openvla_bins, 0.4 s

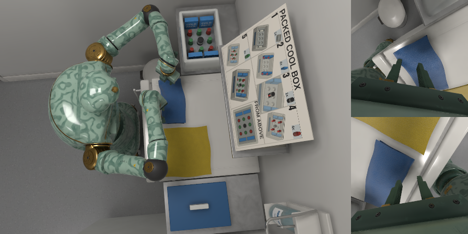R -84 -25 1231, 10 23 97, -74 67 -8, 38. L -41 -189 1257, -4 22 97, 81 58 -10, 38. Base. Camera 1277, 0 -21 -98

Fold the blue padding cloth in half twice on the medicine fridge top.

129 118 129 119 126 79 88 147 127 129 123 136 184 89 128 128 128
